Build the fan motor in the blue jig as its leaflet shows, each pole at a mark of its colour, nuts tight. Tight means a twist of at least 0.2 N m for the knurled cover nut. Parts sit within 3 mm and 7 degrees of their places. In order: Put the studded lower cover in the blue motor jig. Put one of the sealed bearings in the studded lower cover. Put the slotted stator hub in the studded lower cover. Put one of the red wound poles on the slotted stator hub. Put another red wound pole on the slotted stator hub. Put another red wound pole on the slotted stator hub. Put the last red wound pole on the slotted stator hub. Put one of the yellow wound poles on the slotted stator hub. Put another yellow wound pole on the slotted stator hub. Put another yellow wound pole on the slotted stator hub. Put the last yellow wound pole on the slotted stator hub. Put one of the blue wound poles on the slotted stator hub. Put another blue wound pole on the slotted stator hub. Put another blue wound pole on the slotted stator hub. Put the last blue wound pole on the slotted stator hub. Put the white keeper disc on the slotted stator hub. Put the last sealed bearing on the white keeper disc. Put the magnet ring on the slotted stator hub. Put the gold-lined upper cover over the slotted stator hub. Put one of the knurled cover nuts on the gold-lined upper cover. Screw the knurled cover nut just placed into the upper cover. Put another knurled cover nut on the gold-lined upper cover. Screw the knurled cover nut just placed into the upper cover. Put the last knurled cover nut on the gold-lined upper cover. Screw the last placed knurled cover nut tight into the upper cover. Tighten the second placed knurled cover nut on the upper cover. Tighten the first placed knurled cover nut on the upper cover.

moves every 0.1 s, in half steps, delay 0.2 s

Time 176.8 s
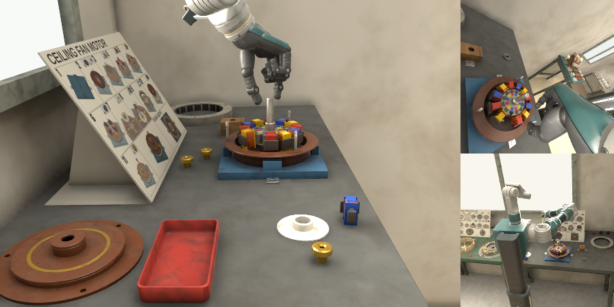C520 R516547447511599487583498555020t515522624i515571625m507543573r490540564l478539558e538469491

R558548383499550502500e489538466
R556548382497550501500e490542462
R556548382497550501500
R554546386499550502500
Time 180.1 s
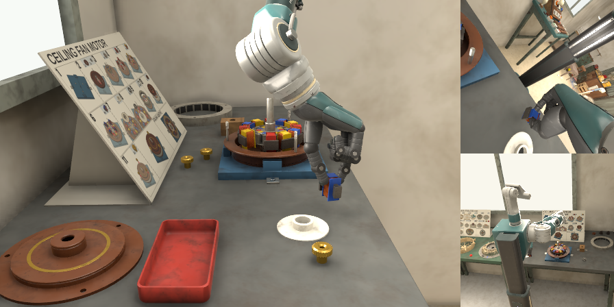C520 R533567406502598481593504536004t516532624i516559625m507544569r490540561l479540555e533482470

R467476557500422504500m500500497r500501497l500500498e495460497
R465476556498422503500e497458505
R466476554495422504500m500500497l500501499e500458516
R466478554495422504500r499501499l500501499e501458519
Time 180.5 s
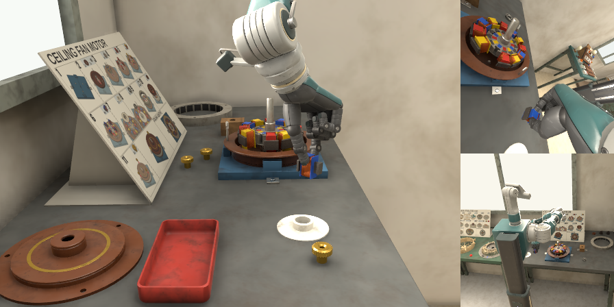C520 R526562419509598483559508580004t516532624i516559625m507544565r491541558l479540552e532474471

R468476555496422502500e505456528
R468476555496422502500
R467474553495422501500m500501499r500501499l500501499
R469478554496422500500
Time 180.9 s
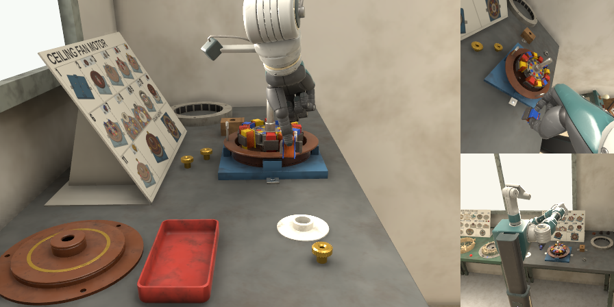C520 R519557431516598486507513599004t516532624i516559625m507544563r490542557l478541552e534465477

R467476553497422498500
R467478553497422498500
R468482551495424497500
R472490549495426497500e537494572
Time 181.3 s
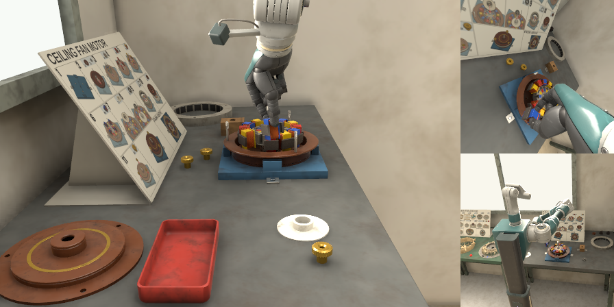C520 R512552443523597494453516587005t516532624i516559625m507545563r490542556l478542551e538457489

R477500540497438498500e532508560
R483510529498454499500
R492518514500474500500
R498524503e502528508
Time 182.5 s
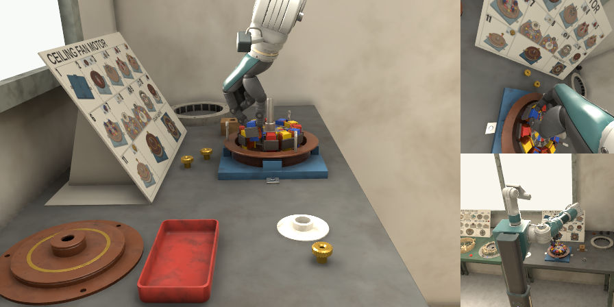C520 R506558453525597504418519554005t516532624i516559625m507545563r490542556l478542551e545463502

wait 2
R503500499
R505500503502504501500
R509502505503506502500
R507502504
R504504500
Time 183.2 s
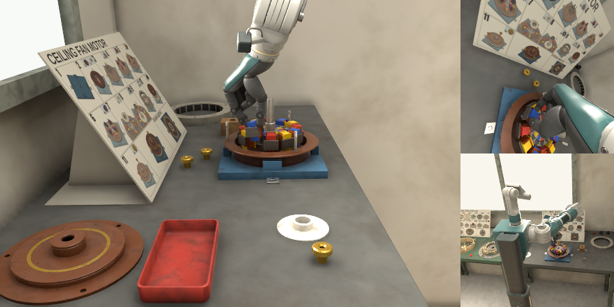C520 R507558454525597504419518556005t516532624i516559625m507545563r490542556l478542551e545463502

hold
R501504498
hold
R501502498
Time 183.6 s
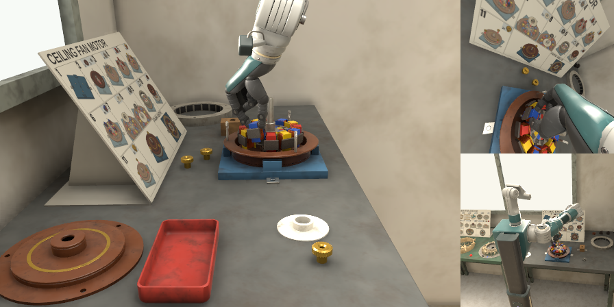C520 R507559454525597504419518556005t516532624i516559625m507545563r490542556l478542551e545464502

R505502496507500508500
R508504493514500520500
R512504491517498523500
R511502493514498520500
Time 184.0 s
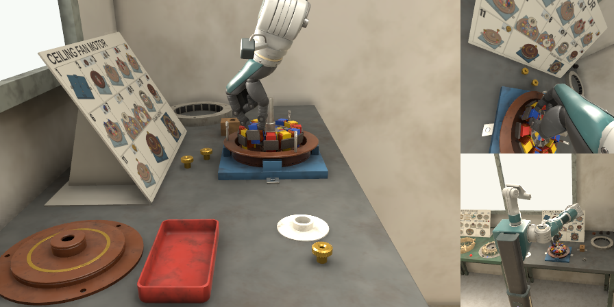C520 R507560454521598507419513557005t516532624i516559625m507545563r490542556l478542551e544464502

R507502495508500514500
hold
hold
hold
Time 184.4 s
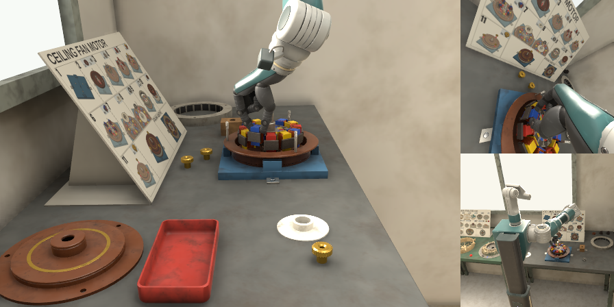C520 R508561454508598515418498557005t516532624i516559625m507545563r490542556l478542551e542466497

Rt503524491i504477490r500501500
Rt501510497i501490497
Rt500499500i499500500r500499500
Ri499501500r500499500
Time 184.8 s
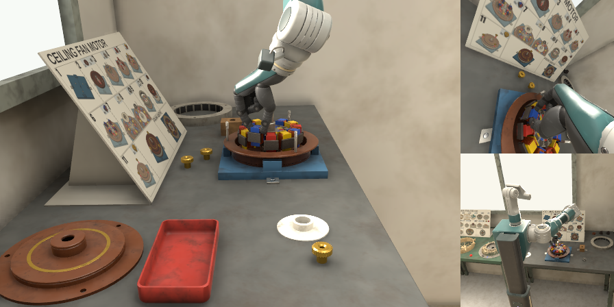C520 R508561454508598515418498557005t516532624i517560625m507545563r490543556l478542551e542466497

Rt500498500i500501500
R502496497t500498500i500502500
R502480497t500496500i500503500
R501464498t500497500i500504500m500499504r500500503l500499503
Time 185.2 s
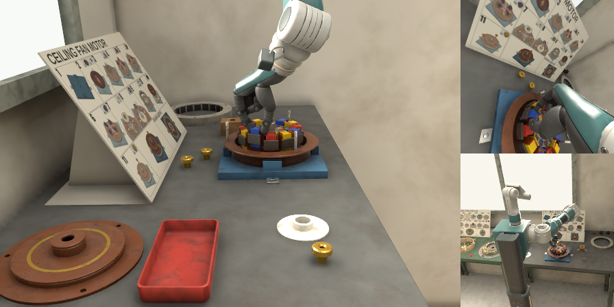C520 R508561454508598515418498557008t515530624i516561626m507545563r490542556l478542551e542466497

R503472499i500504500r500499504
R503488499m499499508r500497505l501498506
Rm499500505r500499506l500499504
Rm500500504l500500503
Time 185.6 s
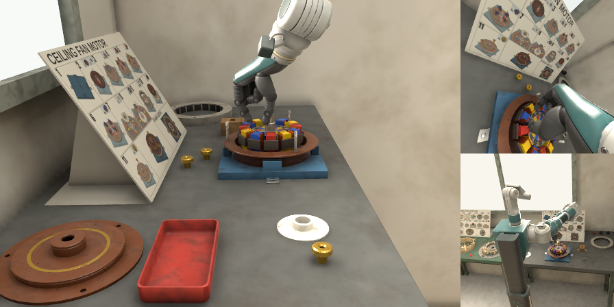C520 R508556453508598515418498557013t515527624i516566625m507544566r490541559l478540553e542463498

Ri499500500m500499503r500500501l500500501
Rt500496501i500506501m500498506
Rt499484502i501518502m499503524l501499501
Rt500471502i505529501m498526545r500500501
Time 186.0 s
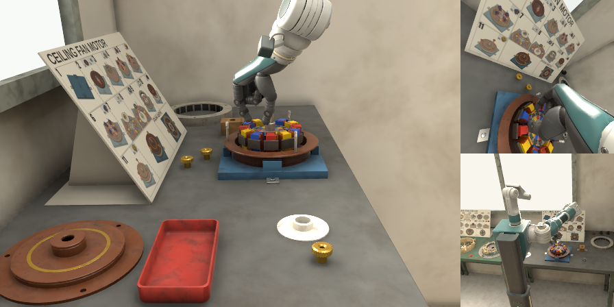C520 R508556453508598515418498557014t515526624i515568626m506543573r490540563l478540557e542463499

Rt500468499i505530498m498550547r500500502l501500501
Rt501476497i506521497m501552529l500500502
Ri505510497m502539509r500500502
Ri503504499m502521500r500501501
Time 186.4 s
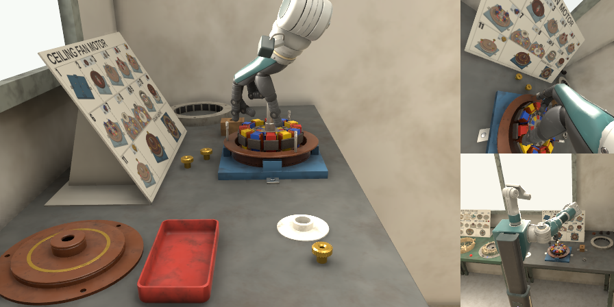C520 R508556453508598515418498557085t515493625i521602625m504585625r490540565l479539559e542463499

hold
hold
R504488486t499509501i500495500m500494499
R508478470t499515501i500488501m500489500
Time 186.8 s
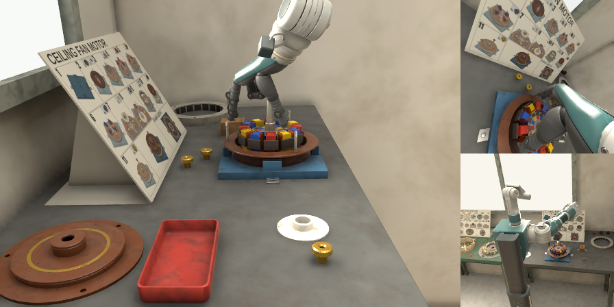C520 R508556453508598515418498557096t516488623i523605625m506606626r490540566l479539560e542463498

R514490443496498502500t500515501i500489500m500488500
R517510422494498503500t500512500m500487500
R521528404494500503500t500512500i500493499m500488500
R522538393494500503500t500512500i500489500m500488500
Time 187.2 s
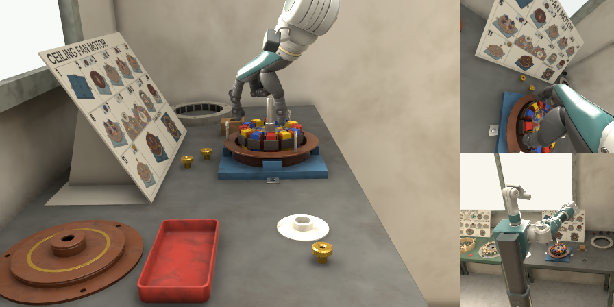C520 R510554446507599514417498556075t515503625i523592626m506594625r490540566l479539560e541463495

R526542386493498505500t500505500i500487500m500489500
R527542384490498506500t500503500i500494500m500495500e483570421
R528542387491498504500t500502500i500495500m500496500e492578422
R527544389491498504500t500503500i500499500
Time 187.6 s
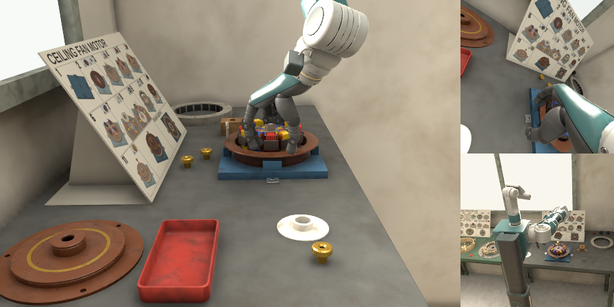C520 R514562423505600509417499556051t515514625i523580625m506580625r490540566l479539560e534472479

R525540392493498505500t501513498i500494499m500494498r500500498l500500498
R522534402493498505500t500501500i500499500m500499500r499500500l501500500
R518526425494500503500r500500501e512548447
R512518451496500502500l500500501e515548474
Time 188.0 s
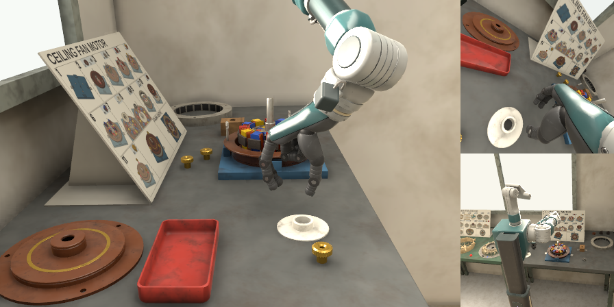C520 R520572398502600502416500555038t516522624i523576625m506575624r490540565l479539559e533488456

R506510478m500501500e509530492
hold
hold
R503498499
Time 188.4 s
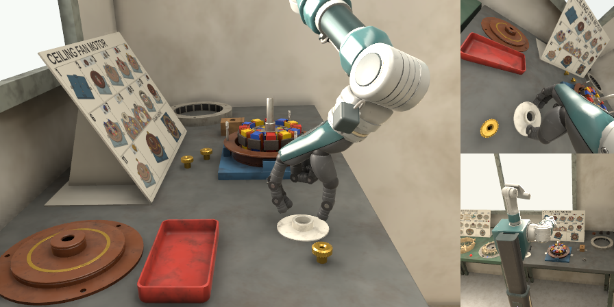C520 R521574391501600501417500555045t515517625i523577625m506577625r490540566l478539560e535494452

R503500499499500502500t500504500i500497500m500498500
R503510499t500506500i500495500m500496500e504512505
R502522501m500496500e509524505
R502524501t500505500i500495500m500496500e510524503
R500520500t500504500i500495500m500496500e506516501
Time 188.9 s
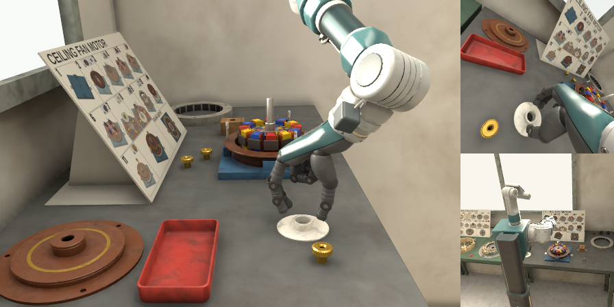C520 R521576391500600500416500555038t515521625i523574625m506574625r490540566l478539560e536497453

R503512499t500504500i500495500m500496500e503508499
Rt500505500i500495500m500496500e501502498
Rt500505500i500498500m500496500
Rt500501500i501500500m500496501
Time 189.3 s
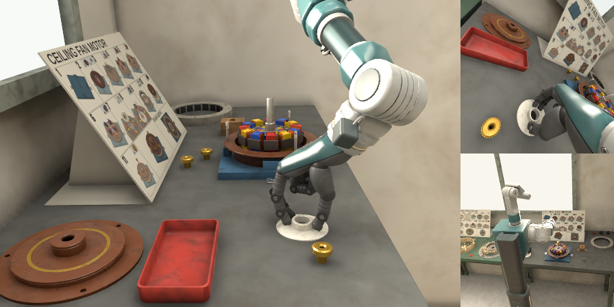C520 R521579391500600500416500555029t515525625i523569626m506569625r490540566l478539560e537499453

Rt500504499i500497500m500499500
R502500501500502500500t501511497i499494498m500497498r500500498l501500498
R500488512t501518495i499491498m500494497r500500497
R499472530t502519494i499491497m500493497l501500497
R497456558t502518495m500492498r500500497l501500497
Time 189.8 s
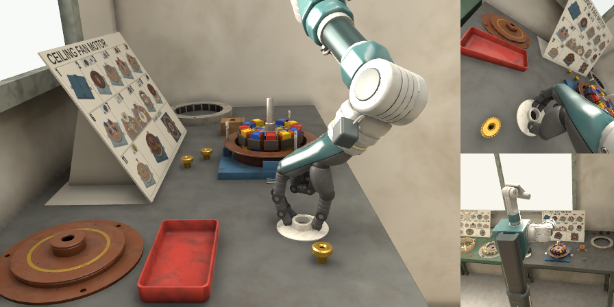C520 R521579392500600500417500556026t515527625i524567626m506568625r490540565l479539559e537498454

R496448583m500492497r500500497
R493442600l500500498
R495440605i498490498r500500497l500500498
R495438605
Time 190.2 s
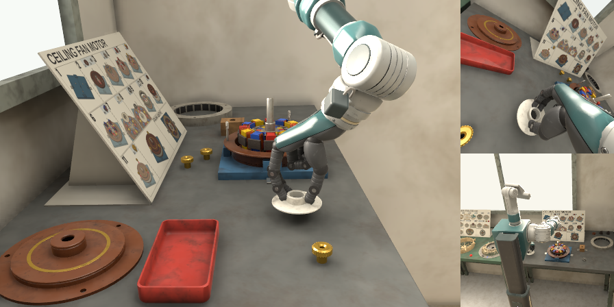C520 R520570405500600500417500556025t515528624i524567625m507567625r491540562l480539556e535489470

R493438604r499500497l500501498
R493440604
R495440605
R493440604r500501498l500501498
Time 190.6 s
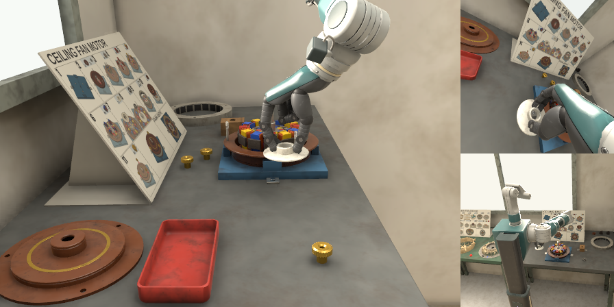C520 R518557428500600500417500556025t515528624i524567626m507567625r490540559l479540553e540477493

R494440603e574454605
R495446596e582472598
R496458588r500502499l500501499
R494480570
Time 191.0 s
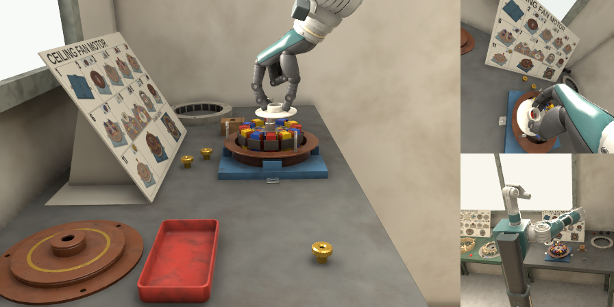C520 R517544450500600500417500556025t515528624i524567626m507567625r490541557l478541551e555467515

R496502551
R498510527
R500510507
R501506498
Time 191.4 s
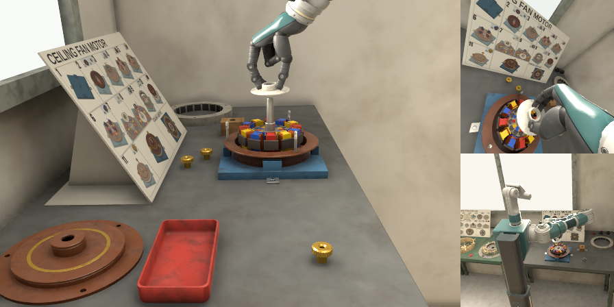C520 R516541464500600500417500556025t515528624i524567626m507567625r490543556l478542551e565466524

R502504497
hold
hold
hold
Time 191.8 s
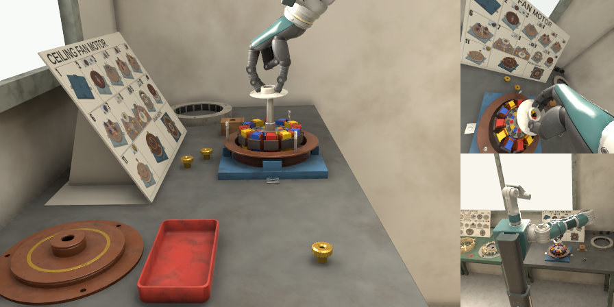C520 R516543465500600500417500556025t515528624i524567626m507567625r490543556l478542551e565467524

R504500500491500504500
R506500501484500507500
R508502502487500506500
R505508499
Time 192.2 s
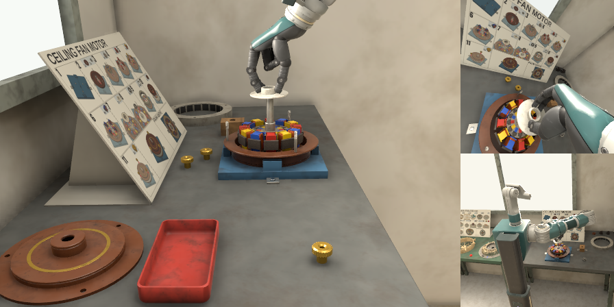C520 R516543465498600495417501556025t515528624i524567626m507567625r490543556l478542551e568467526

R502520497
R500532496
R501540498
R503542499
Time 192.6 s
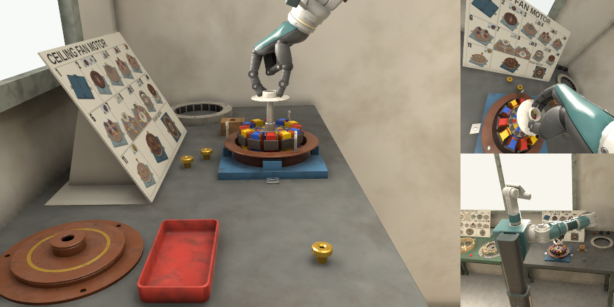C520 R516547465496600492417501555025t515528624i524567626m507567625r490543556l478542551e569470526

R503538499
R502530497
R502520497
R501510498
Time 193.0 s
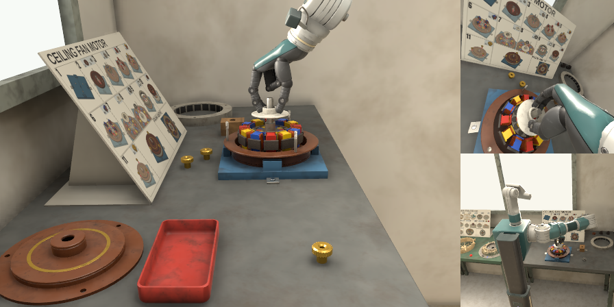C520 R516555465497600492417502555025t515528624i524567626m507567625r490543556l478542551e567474525

R503504499
hold
R502500497
hold
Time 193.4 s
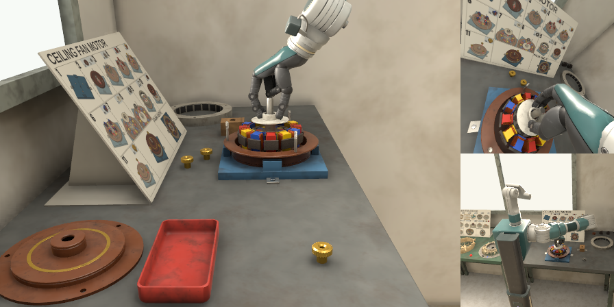C520 R516557465496600492417501556025t515528624i524567626m507567625r490543556l478542551e567474525

hold
R501500498
R501504498503500499500
R502506497
R502508497501500498500
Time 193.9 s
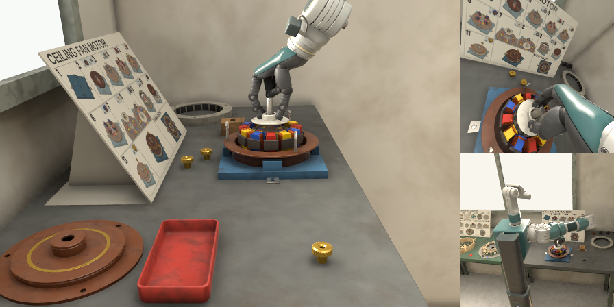C520 R516557465497600493417501556025t515528624i524567626m507567625r490543556l478542551e567475524

R501508498
R501510498
R501510498
R502510497
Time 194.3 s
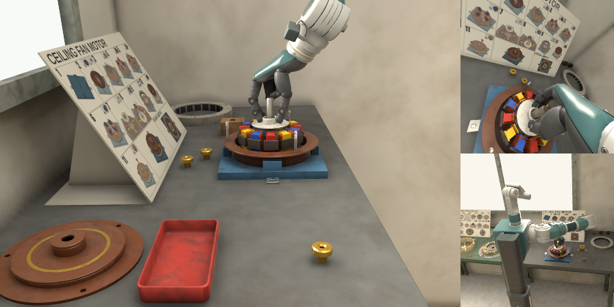C520 R516559465498600493417502556025t515528624i524567626m507567625r490543556l478542551e566475524

R502510497
R503510499e498502496
R503506499e498496499
hold
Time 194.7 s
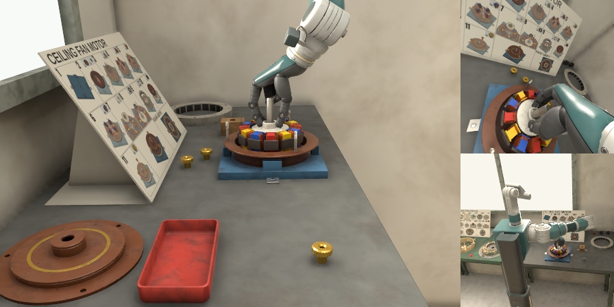C520 R516562465498600493417502556025t515527624i523567626m507567625r490543556l478542551e565477523

hold
Rt501515496i500492498m499493498
Rt500507498i500496499m500497499
Rt500499500i500501500m500501500
hold
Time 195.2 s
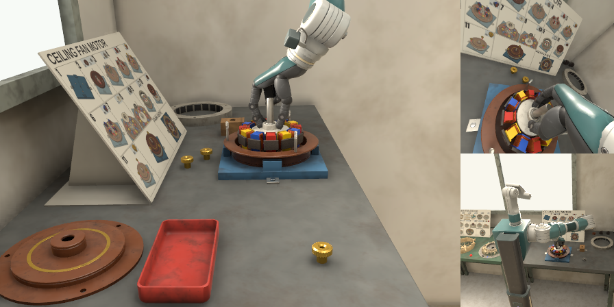C520 R516562465497600493417502556025t515527624i524567626m506567625r490543556l478542551e565476523

Rt500499500i499502500m500502500
R501496498t500499500i500503500m500503500
R504482505t500497500i500505500m500504500
R506466517t500490500i500510500m500510501r500500503l500499504
R515466543502500501500r500499504l500499503
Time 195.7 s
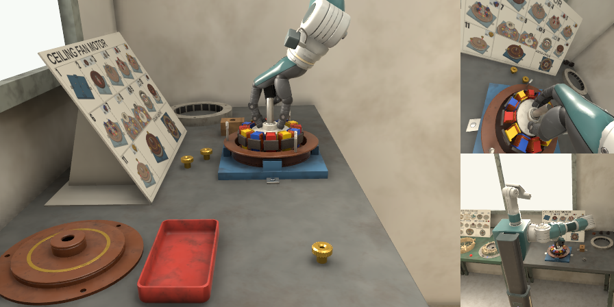C520 R516561465498600493417502555030t515525625i524570626m506570624r490543556l478542551e566475524

R522478566503500499500r500498507l501498506
R529486590504500498500r500499504l500500503
R532490601r500501504l500501503
R530508596504498500500r500500502l500500502
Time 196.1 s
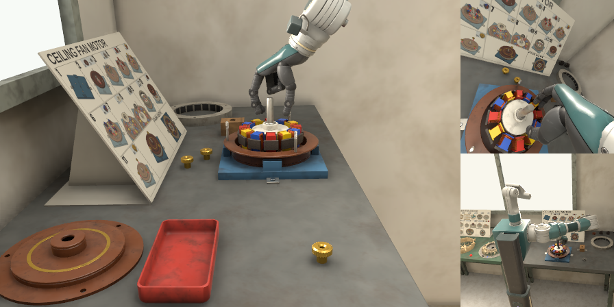C520 R519556476498600494417502556049t515515625i524579626m506579625r490541561l478540555e580471532

R529528586r500500502
R527550589505500499500
R529562598r500499501l501500501
R531566599503500499500r500499501l501500501
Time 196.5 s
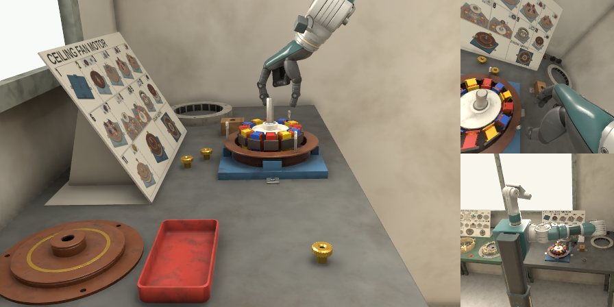C520 R525559496498600497416500555049t515515624i524579626m506579625r490541564l478540558e598471538

R531560591503500499500r500499501e545508505
R523546569503500499500l500499501e529508503
R515530546503500499500e516508500
R507512520e509504501
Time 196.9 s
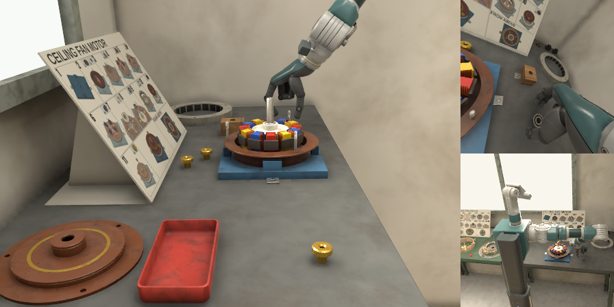C520 R531573516500600499416501555050t515515624i524579626m506579625r490540566l479540559e607473540

R502502504502500501500
R501498498
hold
hold
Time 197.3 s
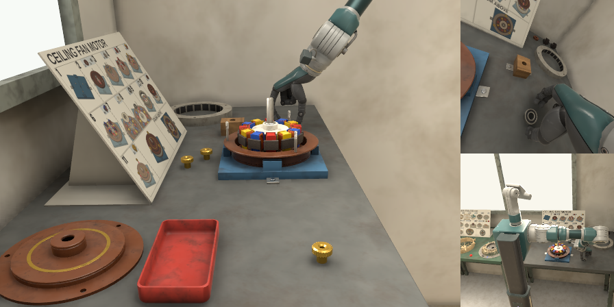C520 R532575521500600500416500555050t515515624i524579626m506579625r490540566l479539560e608473540

hold
Re507506500
hold
R502500497e510508499
Re510510499
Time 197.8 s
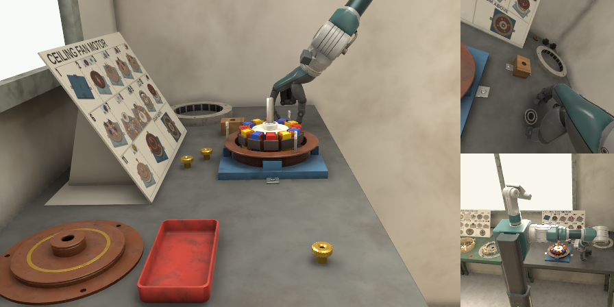C520 R532575521500600500416500555050t515515624i524579626m506579625r490540566l479539560e609474540

hold
Re508506498
hold
Re508510498
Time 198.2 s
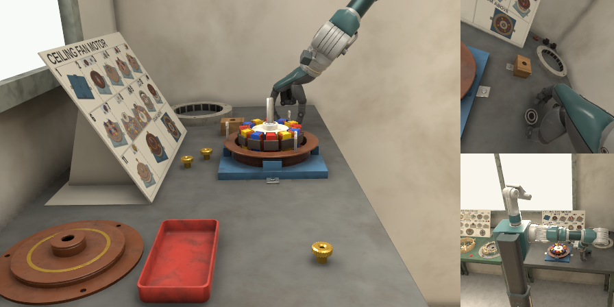C520 R533576521500600500416500555050t515515624i524579626m506579625r490540566l479539560e610476540

hold
Re510510499
hold
Re510510499
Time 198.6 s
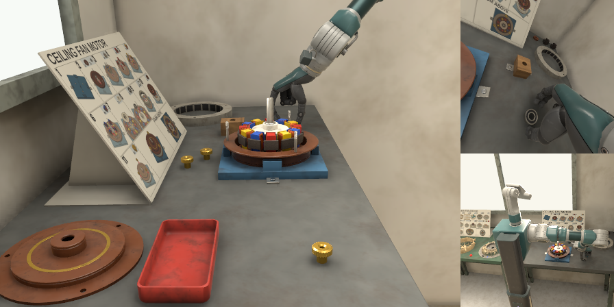C520 R532576521500600500416500555050t515515624i524579626m506579625r490540566l479539560e612478540

hold
Rt500501500i500499500m500499500e510510499
R500504500t500505500i500495500m500495500
R503516499
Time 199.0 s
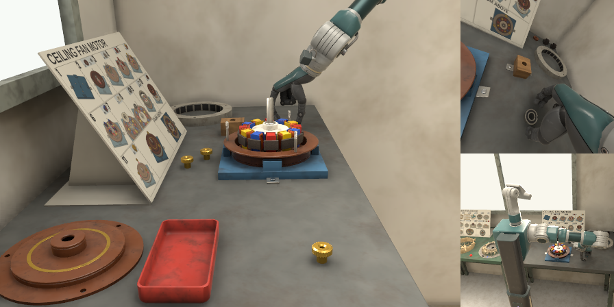C520 R532576521500600500416500555050t515515624i524579626m506579625r490540566l479539560e613479539

R499520497t500505500i500494500m500495500e503526495
R499520497t500505500i500494500m500495500e508532493
R503514499t500504500i500494500m500495500e512524495
Rt500504500i500494500m500495500e508512498
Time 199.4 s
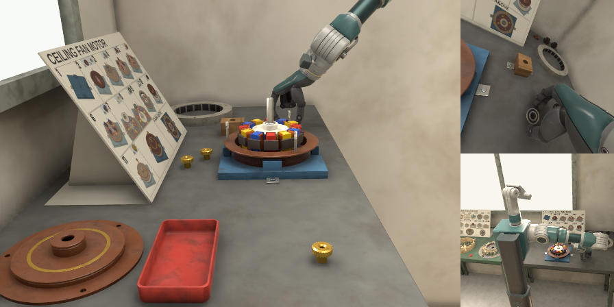C520 R532579521500600500416500555039t515520625i524573626m506574625r490540566l479539560e615484539

Rt500505500i500494500m500495500
Rt500505500i500493500m500495500
Rt500500499i500492500m500500499
Rt500504499i500497499m500498499
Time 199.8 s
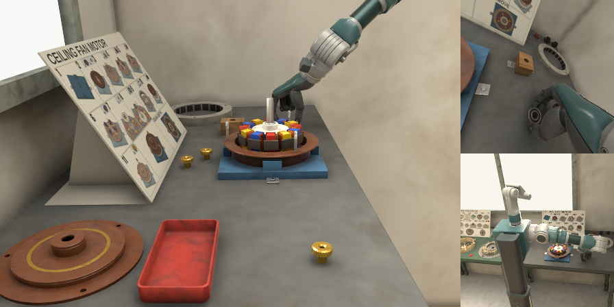C520 R532580521500600500416500555030t515523625i524568626m506569626r490540566l479539560e616486538

R505504496t501510498i499495498m500496498r500500499l500500499
Rt501516496i499493497m500493498r500500497l501500497
R503492488t502517496i499491497m500493498
R499476474t501516496r500500497l501501497
